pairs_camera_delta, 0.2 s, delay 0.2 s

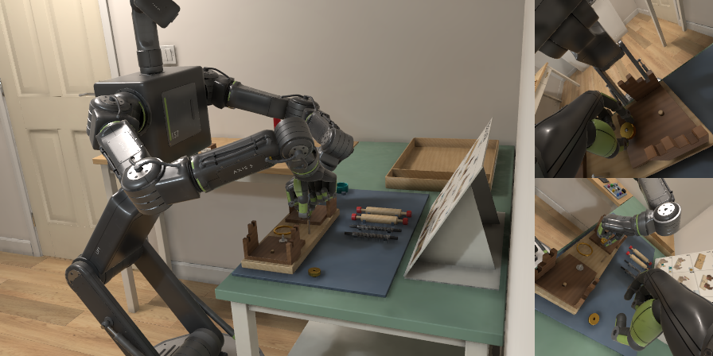R 93 77 1171, 8 95 32, 40 -32 86, 13, tips 17 27 107, 17 66 108, 6 43 74, -10 40 66, -22 39 59. L 99 89 1456, 8 94 32, 91 6 -41, 5, tips 3 -33 124, 27 -62 126, 7 -44 70, -10 -42 62, -21 -41 56. Base. Camera 608, -9 -95 -31

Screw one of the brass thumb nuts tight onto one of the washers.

R: position x=+0 y=+0 z=+0 thumb thumb_x=+0 thumb_y=+0 thumb_z=+0 index index_x=+0 index_y=+0 index_z=+0 middle middle_x=+0 middle_y=+0 middle_z=+0 ring ring_x=+0 ring_y=+0 ring_z=+0 little little_x=+0 little_y=+0 little_z=+0 | L: position x=+0 y=+1 z=+0 rotation rx=+0.0 ry=+0.1 rz=+0.0 grip=+2 thumb thumb_x=-5 thumb_y=+3 thumb_z=+1 index index_x=+5 index_y=-1 index_z=+0 middle middle_x=+0 middle_y=+0 middle_z=+0 ring ring_x=+0 ring_y=+0 ring_z=+0 little little_x=+0 little_y=+0 little_z=+0 | base forward=+0 left=+0 turn_left=+0.0
